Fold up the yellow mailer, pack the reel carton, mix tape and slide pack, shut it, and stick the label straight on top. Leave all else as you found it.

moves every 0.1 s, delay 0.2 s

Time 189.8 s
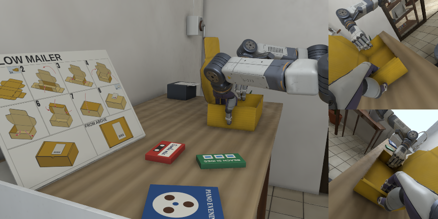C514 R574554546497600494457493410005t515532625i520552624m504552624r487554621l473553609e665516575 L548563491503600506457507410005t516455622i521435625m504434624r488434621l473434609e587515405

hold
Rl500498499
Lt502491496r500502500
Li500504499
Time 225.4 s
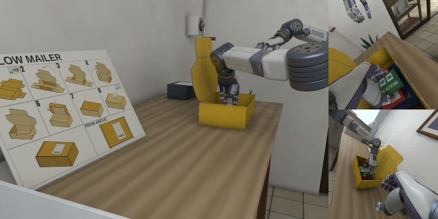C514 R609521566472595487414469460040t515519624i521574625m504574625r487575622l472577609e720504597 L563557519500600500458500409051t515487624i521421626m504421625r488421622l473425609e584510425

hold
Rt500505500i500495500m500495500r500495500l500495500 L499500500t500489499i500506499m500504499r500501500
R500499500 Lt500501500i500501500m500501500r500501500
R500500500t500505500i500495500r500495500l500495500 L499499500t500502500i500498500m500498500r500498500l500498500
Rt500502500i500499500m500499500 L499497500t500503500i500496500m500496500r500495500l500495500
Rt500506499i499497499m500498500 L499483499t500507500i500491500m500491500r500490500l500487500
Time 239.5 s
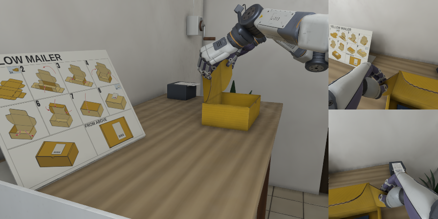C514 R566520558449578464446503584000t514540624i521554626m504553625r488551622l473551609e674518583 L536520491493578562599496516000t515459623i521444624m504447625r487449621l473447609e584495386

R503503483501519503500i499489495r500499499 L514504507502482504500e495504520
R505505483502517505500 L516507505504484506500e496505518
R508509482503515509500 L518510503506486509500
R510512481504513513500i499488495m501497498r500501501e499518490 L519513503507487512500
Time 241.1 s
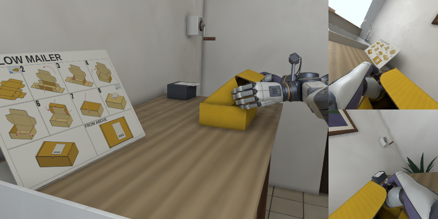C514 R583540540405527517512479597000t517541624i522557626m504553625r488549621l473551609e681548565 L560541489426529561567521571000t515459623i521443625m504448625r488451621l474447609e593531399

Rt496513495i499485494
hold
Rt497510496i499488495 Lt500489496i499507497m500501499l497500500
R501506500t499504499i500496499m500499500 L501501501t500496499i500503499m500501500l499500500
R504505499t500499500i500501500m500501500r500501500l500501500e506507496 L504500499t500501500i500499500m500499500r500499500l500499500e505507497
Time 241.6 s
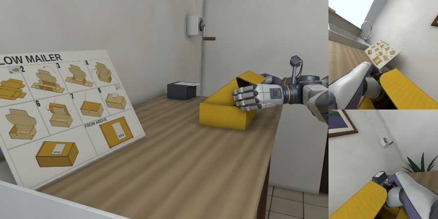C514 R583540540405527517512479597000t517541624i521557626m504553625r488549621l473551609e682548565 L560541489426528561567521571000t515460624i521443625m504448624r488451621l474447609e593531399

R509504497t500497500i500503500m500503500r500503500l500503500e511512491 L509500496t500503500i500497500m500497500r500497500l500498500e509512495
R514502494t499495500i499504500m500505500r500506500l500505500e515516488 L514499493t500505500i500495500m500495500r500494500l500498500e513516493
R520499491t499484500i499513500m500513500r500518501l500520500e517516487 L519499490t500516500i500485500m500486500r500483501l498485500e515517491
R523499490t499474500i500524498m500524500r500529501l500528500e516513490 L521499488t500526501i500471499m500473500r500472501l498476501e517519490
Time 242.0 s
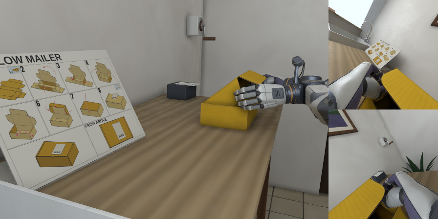C514 R588541538406528517511479597008t517537624i520562627m504557625r488554621l473555610e685552562 L564540487427529562568521571009t515464624i521437625m504443625r487446621l475444609e596534397

R521499496t499469500i500524499m500529501r500533501l498530499 L516499486t500530500i500469499m500471500r500468501l498467499e516516487
R518499505t499477500i501520499l500520499 L508498483t500522500i500483500m500481501l499478499e516512482
R521497520m500513500r500513499l501509499 L498496471i500496500m500489500r500487499l500490498e520508467
R526493531501500499500 L491495459500501499500l500496498e525503452
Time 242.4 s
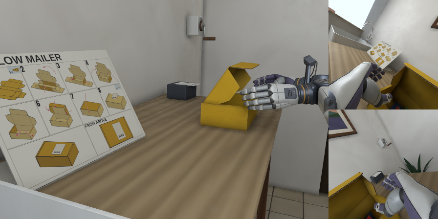C514 R596540537406529517511479597069t515505624i521589626m504587626r488589622l472590609e692555561 L569539481427529561568521571070t515495625i521407625m504413626r487412622l472410609e602541392

R519484522505493493500i500501500l500503499 L486495463494508494500r500497500e519489446
R506475504510484486500 L484495478487516488500l500498500
R494469490513479482500 L483495490482522484500l500501501
R491469487515478480500e486466527 L482496492480524482500
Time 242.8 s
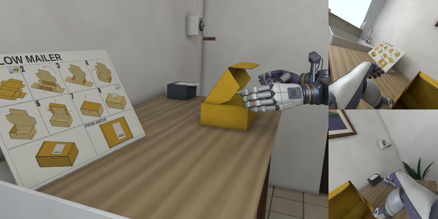C514 R602533543408539507495471595075t515502624i521592625m504591625r488592621l472593608e700548572 L564538469439544567579521558074t515498624i521409625m504409625r487408622l472407608e608537373

R491470485515477480500e482464525 L482495491480524482500l500499500
R491469484514477480500e477462522 L482494490480523482500
R490471483514478480500e473463517 L481494491481523482500
R488470481514477479500e468460513 L479493492481524482500
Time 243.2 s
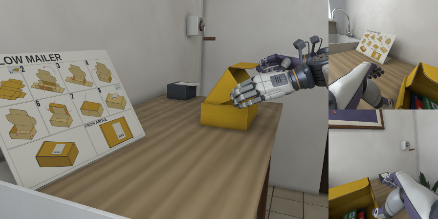C514 R599524537420560492462460584075t515502624i521592625m504591625r488592621l472593608e693535582 L559538466470569566595513529074t515498624i521409625m504409625r487408622l473408608e605516360

R485473479514478479500e462460507 L477495494482526483500
R481474475513479478500e453456500 L476497498484528486500
R470478470512483476500e439454487 L473503507490530492500
R460481464511487474500e429453471 L470510517497533498500
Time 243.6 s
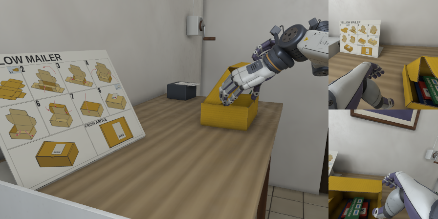C514 R594513529444582485429463560075t515502624i521592625m504591625r488592621l472593608e678519585 L552536464507586550600495494074t515498624i521409625m504409625r487408622l473408608e601505360

R452487459510492474500 L467519523503534503500
R448491458509496475500 L466522526508534506500
R449494459509499477500e442455441 L467524529510532508500
R450495461508499478500e453442442 L467524531510530508500
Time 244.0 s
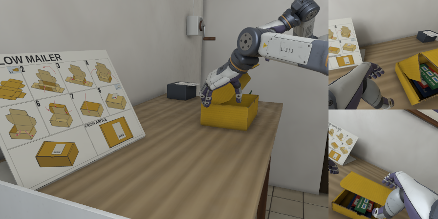C514 R577508514478597492413484546075t515502624i521592625m504591625r488592621l472593608e651502570 L541542471528586542587496451074t515498624i521409625m504409625r487408622l473408608e594509370

R465496474506500485500e472452458 L477528538507523506500
R482498489e488476479 L490531547505514504500
L500524540502506503500
L503513522
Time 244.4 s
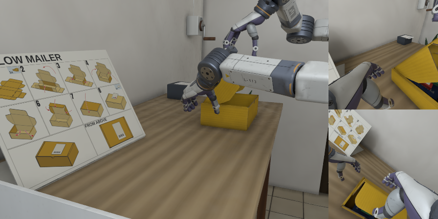C514 R563506504501600500411501545075t515502624i521592625m504591625r488592621l472593608e637484553 L531553488535584542566509425074t515498624i521409625m504409625r487408622l473408608e588517391

L501504504500500501500
hold
hold
R497514497 L506504506
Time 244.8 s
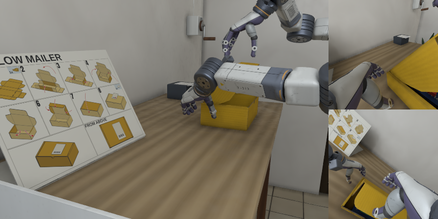C514 R564507504500600500411500545075t515502624i521592625m504591625r488592621l472593608e637485554 L532555491534584542565510425074t515498624i521409625m504409625r487408622l473408608e588519395

R495528493 L512507511
R495538492 L516507508
R496537496 L514504500
R497534501 L509501497
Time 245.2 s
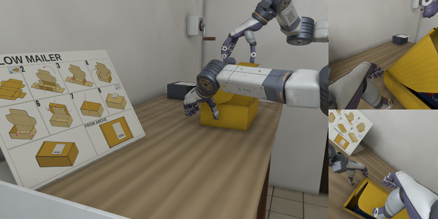C514 R562517502500600500411500545075t515502624i521592625m504591625r488592621l472593608e637490552 L536557494534584542565510425074t515498624i521409625m504409625r487408622l473408608e589520395

R497533502e502515502 L505500499
R495531503
R494529503 Li500502501
R495526503501500502500t500502500
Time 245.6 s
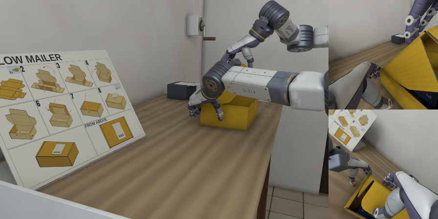C514 R561528502500600500411500545076t515501624i521592625m504591625r488592621l472593608e638496553 L538557493534584542566510425075t515498624i521407625m504409625r487408622l473408608e590521392

R497523502502500503500 Li500503501
R499520501502500505500t500504501
R502518499503500506500 Li501504500
R505516498503500507500t501506501i500499500
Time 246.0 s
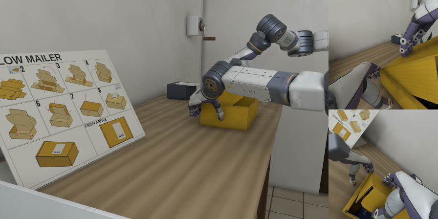C514 R559537503496600501411496545078t515499624i521592625m504592625r488592621l472593608e638501553 L538557493534584542566511425075t515498624i520407625m504409625r487408622l473408608e590521392

R508514497503500507500t501507501i500498500r500495500l500496501 Li501505500
R511514496503500506500t501510500i500496500m501496500
R512514495503500504500t500509501i500495501e503506503 Li502505501
R509511495501501502500i500494501m500493501r500499500e501503501
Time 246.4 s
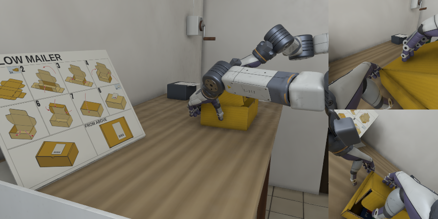C514 R561541502485599506412484544079t515501624i521594625m504595625r488590621l472589609e640505555 L538557493534584542566510425074t515498624i521408625m504409625r487408622l473408608e590521392

R505507497
Li500501500
hold
Li499500500
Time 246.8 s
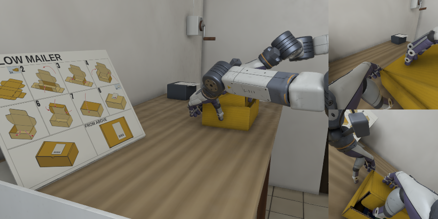C514 R563543501482598508413480545077t514503625i521594625m504596625r488591621l472589609e641505556 L538557493534584542565510425073t515498624i521410626m504409625r487408622l473408608e590521392

hold
Li500499500
Li500499500
L500500500i500498500
hold
Rt502505500m500492500
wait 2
R510504498499500496500t501503500i500497500m500496500r500499500
R519505498498500495500t499500500i500501500m500500501r500501500
R523505498497500495500t499498500i500502500m500502500r500502500l500502500
R521506499497500495500i500501500m500501500r500502500
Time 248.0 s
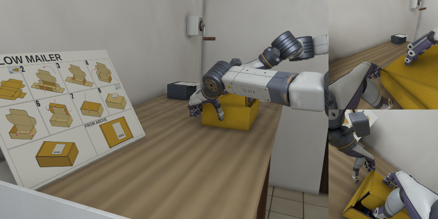C514 R566543500484598508412482544081t515501624i521596625m504598625r488592621l472589609e641505556 L538557493534584542565510425074t515498624i521409626m504409625r487408622l473408608e590521392

R515509499498500495500l500502500 L500500501
R510512498
R507515498m499496501
R506514498i499496501
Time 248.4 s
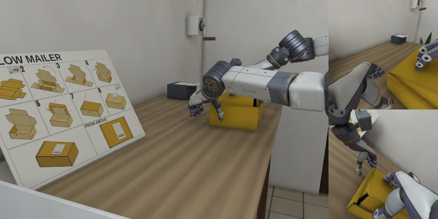C514 R572545500487599506411486544087t514499624i521599624m505603624r488594621l472590609e643508558 L538557493534584542565510425074t515498624i521409626m504409625r487408622l473408608e590521392

R505511499m499493501
Rm499491501
Ri500498501m500491501
Ri500498501m500490502
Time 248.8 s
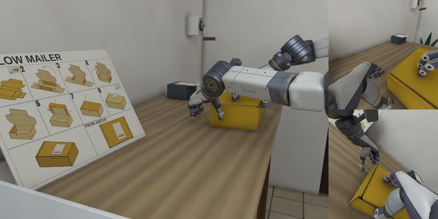C514 R574548499488599506411486544085t514500625i521597625m504602625r488594621l472590609e643510558 L538557493534584542565510425074t515498624i521409626m504409625r487408622l473408608e590521392

hold
R503492503499500499500t501511500i500488500m500485501r500487500l500489500 L502497493500499500500t500495500i500503500m500505500r500505500l500505501
R505473508500499500500i500489500m500487500e502484511 L505490480500497500500
R510461524501496505500t501503500i500491500m500489500r500487500l500490499e513479528 L507480471500496500500t500495500i500503500m500505500l500505501
R518464543503492510500t500493500i500490500m500488500r500488500l500491500e533482550 L508471471500497500500t500495500i500503500m500505500r500505500l499500499
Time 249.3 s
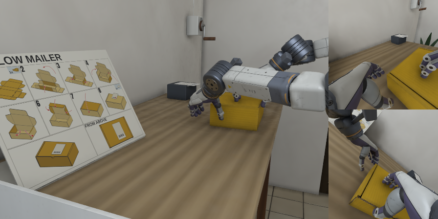C514 R575545500488599506411487544066t515507625i521587626m504590626r488584621l473580610e644508560 L539556490534584542566510426068t515494624i521411626m504413625r487412622l473414610e590520388

R526477561504490513500i500490500m500488500r500489500l500494500e554490564 L507467475i500503500m500505500r500505500l499498499
R528484568504489514500i500489500m500488500r500495500l500496500e569494566 L506466478t500496500i500503500m500505500r500505500l499497498
R527486568504488515500t500502500i500499500m500500499r500501500l500503500e580495560 L508471486499506503500t500496500i500504500m500505500r500505500l499497498
R526487566505488515500t500512500i500497499m500500499r500501500l500502500e588496551 L514480499496516511500t500496500m500505500r500505500l499497498
